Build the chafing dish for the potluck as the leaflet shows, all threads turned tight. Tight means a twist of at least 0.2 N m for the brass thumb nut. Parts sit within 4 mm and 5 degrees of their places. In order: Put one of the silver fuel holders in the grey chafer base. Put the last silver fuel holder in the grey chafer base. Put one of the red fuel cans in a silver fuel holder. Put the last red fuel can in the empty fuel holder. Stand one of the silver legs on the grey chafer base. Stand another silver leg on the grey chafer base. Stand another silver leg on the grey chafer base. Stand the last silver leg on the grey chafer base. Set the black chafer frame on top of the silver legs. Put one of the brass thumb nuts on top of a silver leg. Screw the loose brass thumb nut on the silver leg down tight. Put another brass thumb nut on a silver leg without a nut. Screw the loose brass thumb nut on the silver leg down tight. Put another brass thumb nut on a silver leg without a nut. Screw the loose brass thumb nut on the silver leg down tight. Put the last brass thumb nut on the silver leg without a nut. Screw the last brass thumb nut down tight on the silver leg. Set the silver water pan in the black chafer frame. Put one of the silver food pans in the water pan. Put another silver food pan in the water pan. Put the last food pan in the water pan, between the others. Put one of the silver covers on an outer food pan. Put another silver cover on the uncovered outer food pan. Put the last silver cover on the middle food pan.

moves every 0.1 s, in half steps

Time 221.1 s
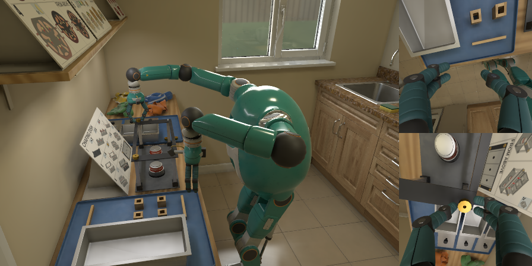C526 R415646603500600500408500461029t500476646i512523647m488523647e478594642 L492642454500600500510500599057t500538645i512463647m488463647e555590414

R503500503500502500500
R503500503t500505500i500495500m500495500
R501500502500502500500t500505500i500495500m500495500
R500500500500502500500t500501500i500495500m500495500
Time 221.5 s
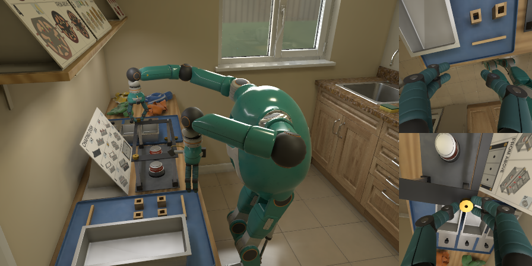C526 R415646603500600500408500462020t500481646i512518647m488518647e478594643 L492642454500600500510500599057t500538645i512463647m488463647e555590414

R500500500500502500500t500502500i500499500m500499500
R500500500500530500500t500514494i500491496m500491496
R502500499500572500500t500525488i500483493m500483493
R502500499500598500500t500531483i500478489m500477489e502490499
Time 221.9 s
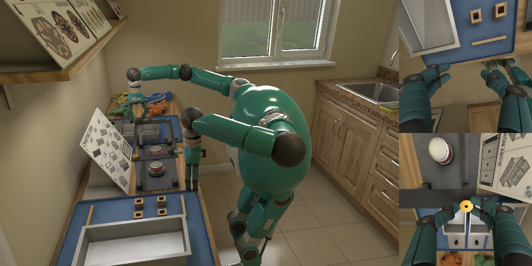C526 R415646603500600500401500487016t500483645i512516646m488516646e478594643 L492642454500600500510500599057t500538645i512463647m488463647e555590414

R500500497499608498500t500529484i500478490
R500498497499610498500i500477490m500478490
R500498497500612500500t500528485i500477489
R499498496500612500500
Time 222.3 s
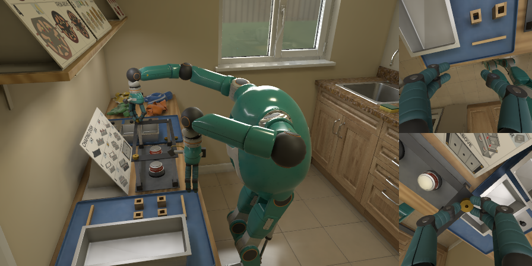C526 R415646603500600500423500563015t500484645i512516646m488515646e478592643 L492642454500600500510500599057t500538645i512463647m488463647e555590414

R499498496499612498500
R499498496499612498500e501488494
R497498497499610498500
R497498500500610500500
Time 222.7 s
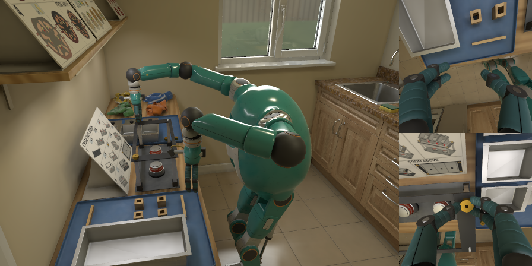C526 R415646602500600500495500600015t500484645i512516646m488515646e478591641 L492642454500600500510500599057t500538645i512463647m488463647e555590414

R497498500500612500500
R497498500499612498500
R497498500499612498500
R497498500500612500500
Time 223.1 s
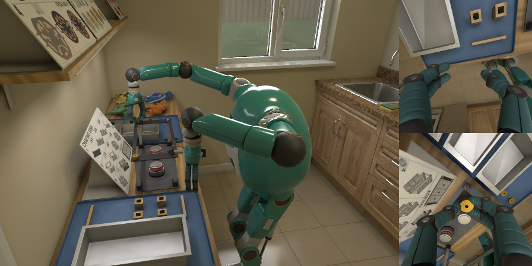C526 R414646602501600500571500570015t500484645i512516646m488515646e478590641 L492642454500600500510500599057t500538645i512463647m488463647e555590414

R497498500500610500500
R498498501500610500500e502488496
R498498501500612500500
R498498501500612500500
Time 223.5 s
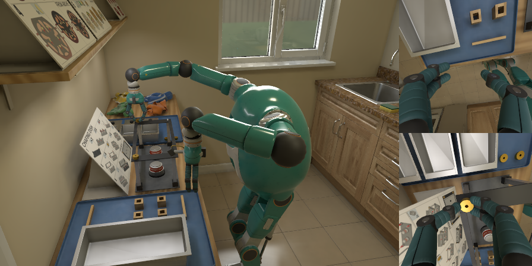C526 R414646602500600500600500495015t500484645i512516646m488515646e478588640 L492642454500600500510500599057t500538645i512463647m488463647e555590414

R500498503499612498500
R500498503499612498500
R500498503500610500500
R501498504500612500500e504486502
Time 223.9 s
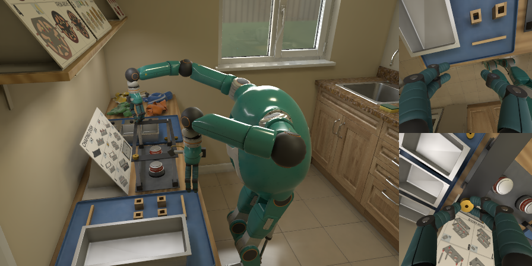C526 R414646603500600500563499423015t500484645i512516646m488515646e479587640 L492642454500600500510500599057t500538645i512463647m488463647e555590414

R503498503500612500500
R503498503500612500500
R501498502500610500500
R501498502500612500500
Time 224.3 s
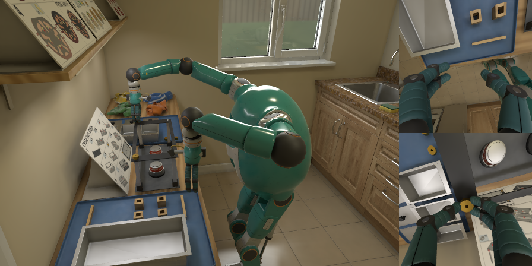C526 R414646603500600500485500401014t500484645i512516646m488515646e480585640 L492642454500600500510500599057t500538645i512463647m488463647e555590414

R503498500499612498500
R503498500499582498500e503484495
R501498502500536500500
R500498500500508500500
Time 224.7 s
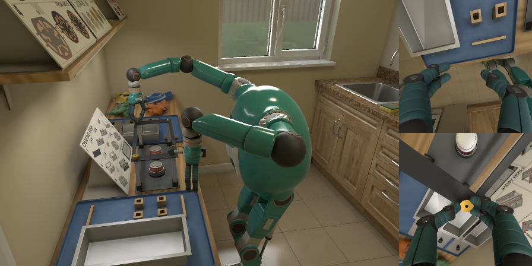C526 R415646603499600500433499425014t500484645i512516646m488515646e480582640 L492642454500600500510500599057t500538645i512463647m488463647e555590414

hold
Rt500526486i500477490m500479491
Rt500513495i500489496m500490497
R500498497t500499500i500500501m500500501
Rt500498500i500502500m500501500
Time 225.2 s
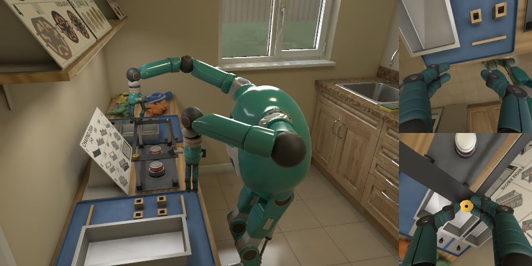C526 R415646603500600499433499426018t500482645i512517647m488516647e480582640 L492642454500600500510500599057t500538645i512463647m488463647e555590414

R502500499500498500500t500498500i500503500m500502500
R500500500500470500500t500498499i500504499m500504499
R500500500501428502500t500496500i500505500m500506500
R500500500501400502500t500495500
